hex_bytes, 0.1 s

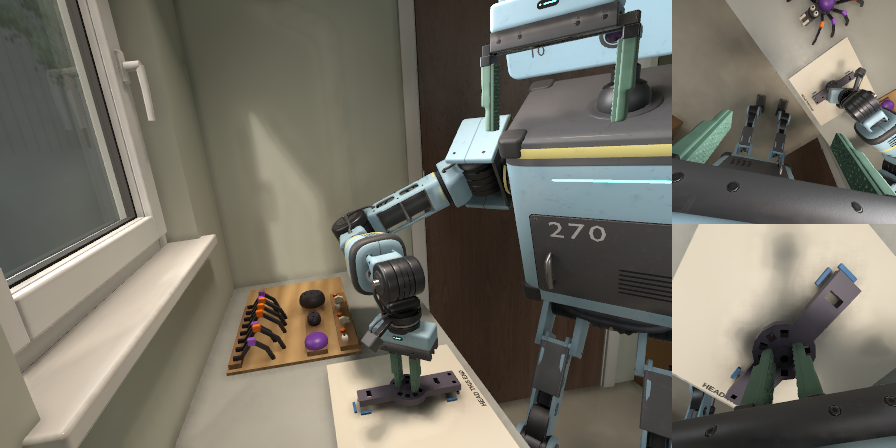R 78 472 557, 1 100 -1, -85 1 52, 21. L 233 18 407, 0 100 0, -74 0 68, 110. Base. Camera 1290, -3 27 96, 99 12 0

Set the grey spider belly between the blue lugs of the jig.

806809811800800800E21800800800800800800000800800800
